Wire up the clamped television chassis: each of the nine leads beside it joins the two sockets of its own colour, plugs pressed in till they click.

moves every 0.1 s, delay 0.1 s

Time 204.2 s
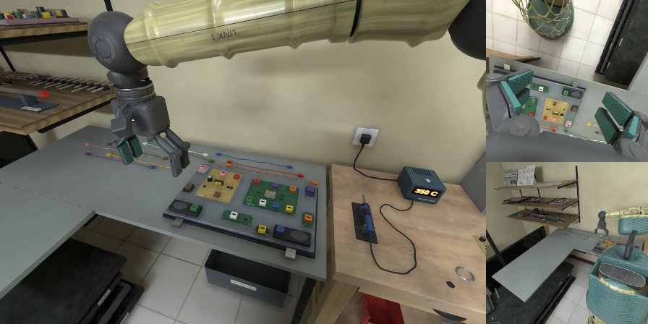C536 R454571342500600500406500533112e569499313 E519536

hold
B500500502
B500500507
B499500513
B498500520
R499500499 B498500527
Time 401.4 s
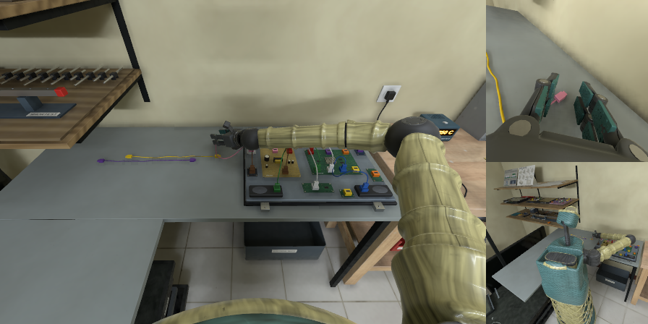C543 R473648451436543564571500570040e610584361 E488542

R499484500499500498500e499485501
R498469500497500497500
R497461500496501496500
R497463500495502494500
R496465501493508493500
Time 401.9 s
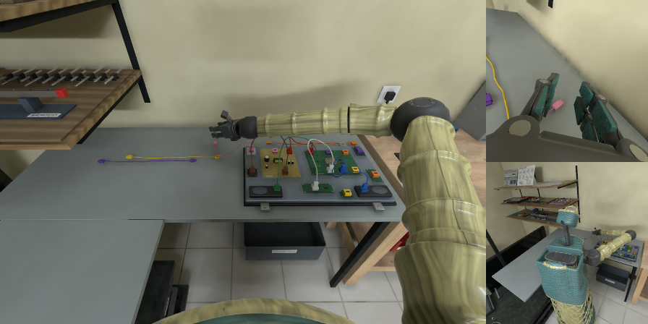C543 R473636451439548563572500570040e608572362 E488542

R495470501492518493500
R492492500493526495500
R492524499495529497500e464514515
R493542500498527499500e463530517
R495542500500522500500e467529514
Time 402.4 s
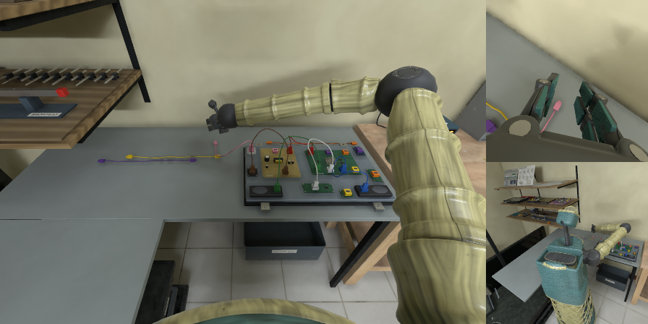C543 R470633452471560574593500537040e593555366 E488542

R496533499501517500500e471525511
R497527499501512500500
R498519499500507500500
hold
hold
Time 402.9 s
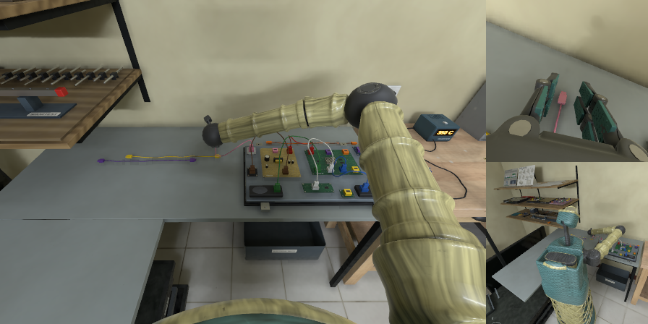C543 R469648451489560579599500514040e580566371 E488542

hold
hold
hold
hold
R500500500
hold
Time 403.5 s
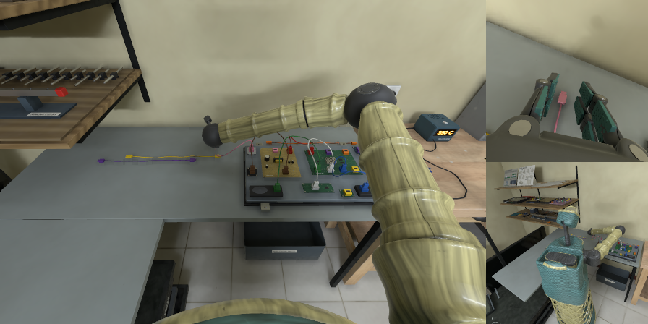C543 R469648451489560579599500514040e580566371 E488542

hold
hold
R500500500
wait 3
R500501500
R498503500
R498505501500500500490
R498505501
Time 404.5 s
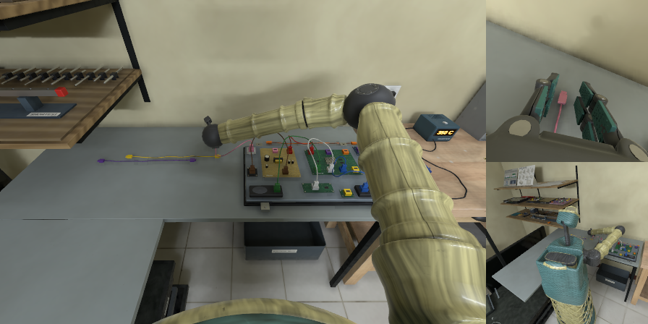C543 R469649452489560579599500514040e579567371 E488542

R499505502500500500486
R499505502
R500505502
R500504502
R499504502e498507501
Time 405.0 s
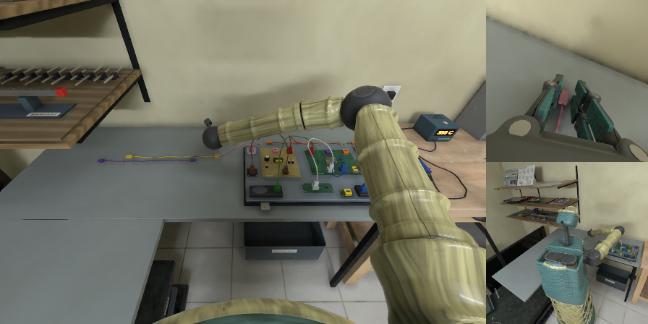C543 R469652453489560579599500514024e578568371 E488542

R499505502
R500505502
R500500500
hold
hold
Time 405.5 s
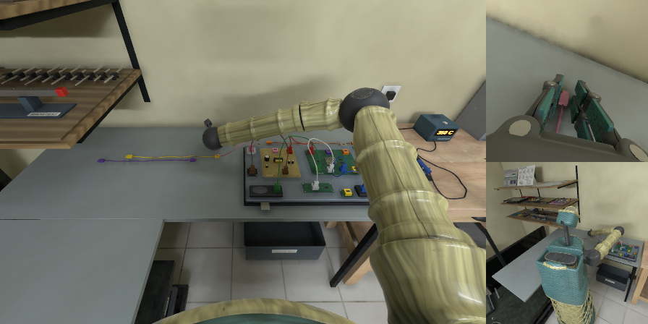C543 R468653454489560579599500514024e578570372 E488542

hold
hold
hold
R500500499
R500500499500500500476
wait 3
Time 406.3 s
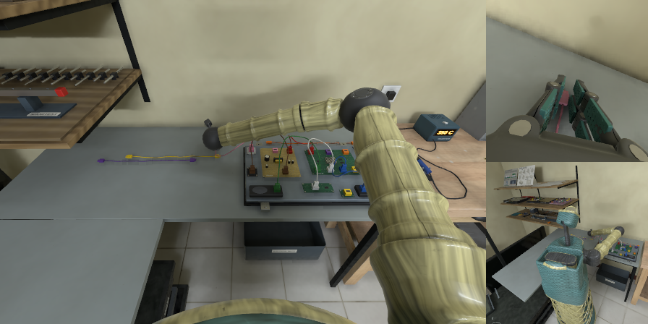C543 R468653453489560579599500514015e578570372 E488542

R499500500
hold
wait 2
R497489504500497500500
R494479510500493500500
R488482521500486500500e502491499
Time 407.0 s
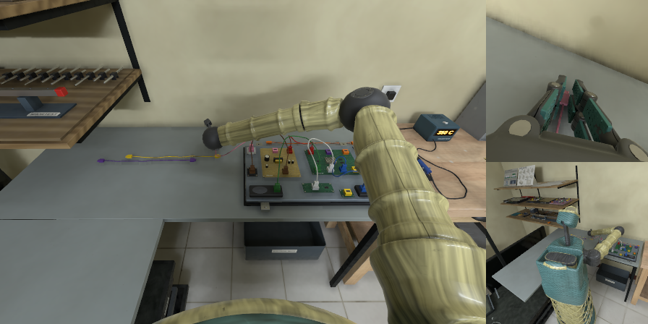C543 R468652454488560579599500516015e578569371 E488542

R483493531500481500500e499499500
R483503531500482500500e492503502
R487508524500486500500e491504502
R493512513500491500500e494509502
R498514505500495500500
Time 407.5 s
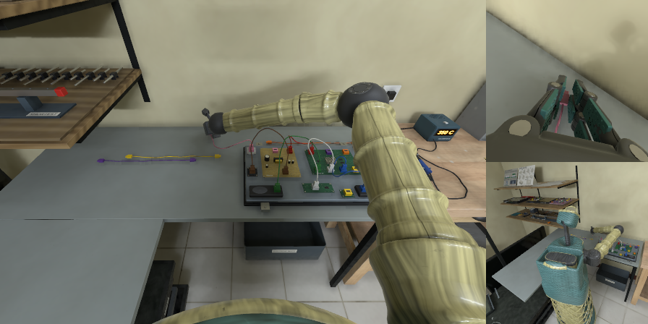C543 R460649468467560572591499542015e575567372 E488542

R500511501
R500504500500500500525
R500500499500500500500
R499499499
hold
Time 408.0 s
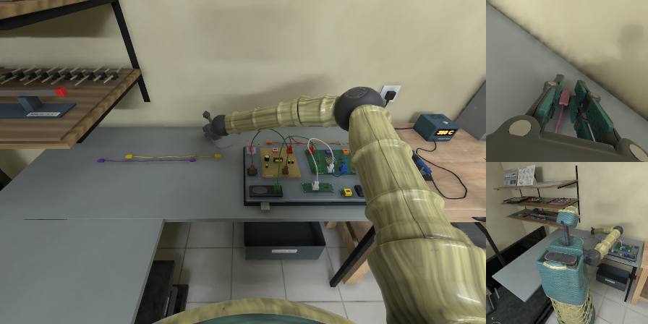C543 R460653469463560571589499546033e575569372 E488542

hold
hold
hold
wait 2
R501494498504502502500
R502489495508504504500
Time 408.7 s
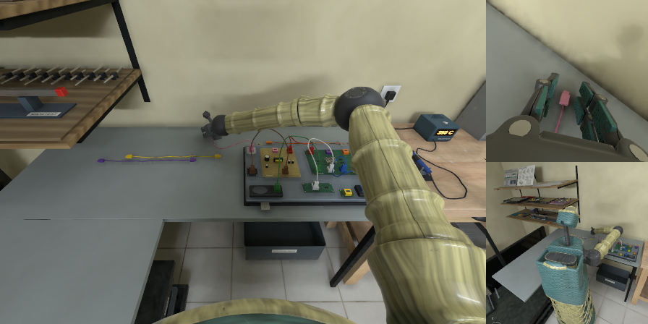C543 R460653469463560571589499546040e575569372 E488542

R504489493507503504500
R504492493504501502500e514508497
R502496495502500501500
hold
hold
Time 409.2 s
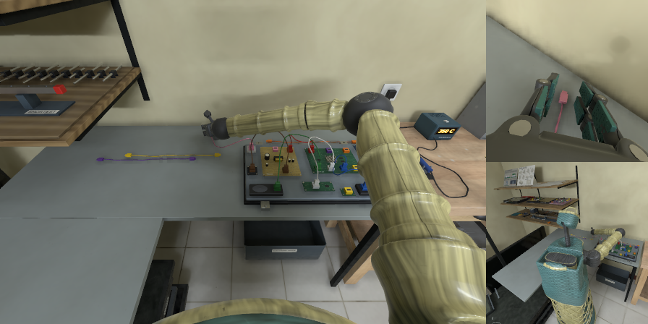C543 R461647466463552577590500543040e581572371 E488542

R500500500
hold
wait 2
R499501500
R499503501
R499504502500501499490
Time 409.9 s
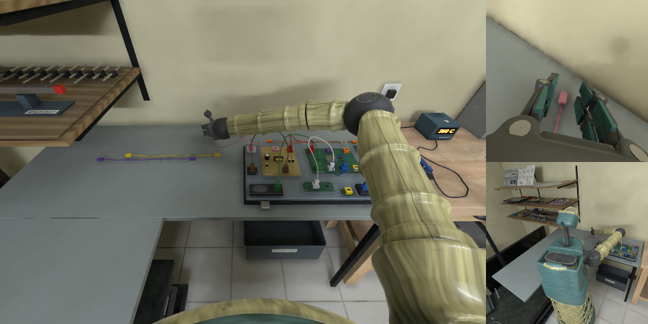C543 R461647466463551578590500543040e581573371 E488542

R498504503
R498504502500500500484
R499505502
R499505502
R499505502
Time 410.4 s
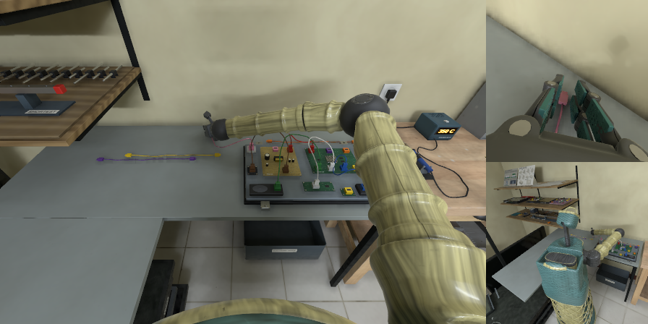C543 R461649468464552578591499542024e579574372 E488542

R498505502
R498505502
R499505502
R500500500
hold
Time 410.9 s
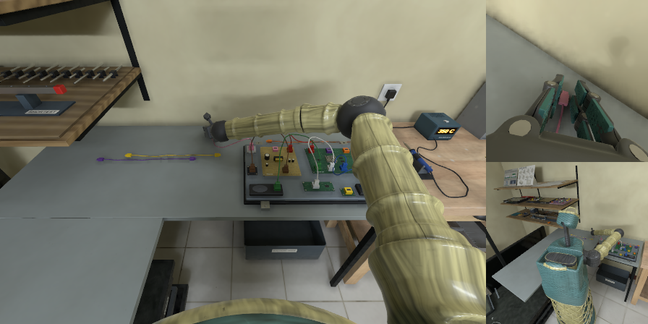C543 R460651469464552578591499542024e578575372 E488542

hold
hold
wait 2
R500500499
R500500499500500500476
hold
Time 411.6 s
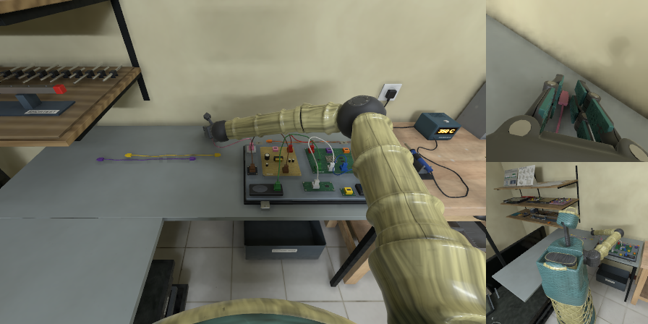C543 R460651469464552578591499542023e578575372 E488542

hold
hold
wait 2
R504486497
R511472493498501499500
R522463488491502496500e515455493
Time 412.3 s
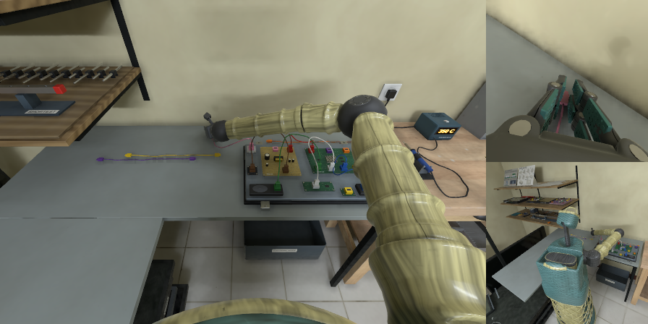C543 R461649468464551578591499542015e579573371 E488542

R531462484485504493500e516447490
R536465484481506492500e516450488
R537471485478507491500e511459489
R538474485475507491500e509467490
R540475484474508491500e509476491
